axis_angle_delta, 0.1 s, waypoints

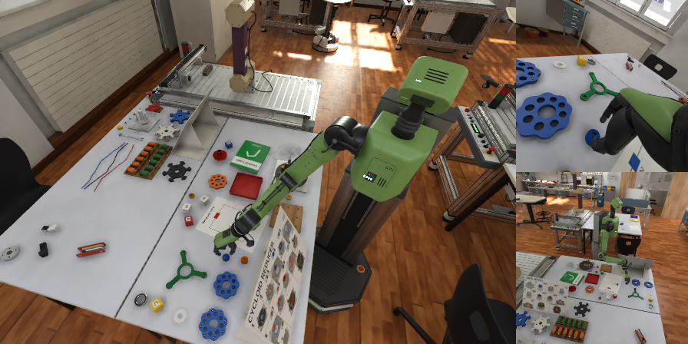R 515 -362 770, 8 8 -99, 67 -74 0, 20, tips 15 22 125, 15 71 126, 6 44 74, -10 40 66. Base. Camera 820 0 1789, -55 -39 -74, -60 80 3

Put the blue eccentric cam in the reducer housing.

position: -0.1 0.0 -0.6; rotation: 0.45 -0.59 -0.67 12.4; gripper: 2.0; thumb: 0.0 0.0 0.0; index: 0.0 0.0 0.0; middle: 0.0 0.0 -0.1; ring: 0.0 0.0 -0.1
